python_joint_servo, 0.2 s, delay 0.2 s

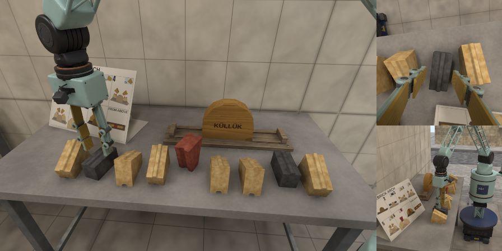R joints 25 43 94 0 44 -100, 778 -355 103, -1 0 -100, 97 -26 -1, 68. Torso joints 20. Camera 432 149 514, 8 -84 -53, -100 -9 0
arm.servo_j([0.443, 0.748, 1.640, -0.002, 0.760, -1.752])
arm.gripper.move(0.068)
torso.move(0.020)

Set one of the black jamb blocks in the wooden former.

arm.servo_j([0.442, 0.769, 1.644, -0.005, 0.733, -1.748])
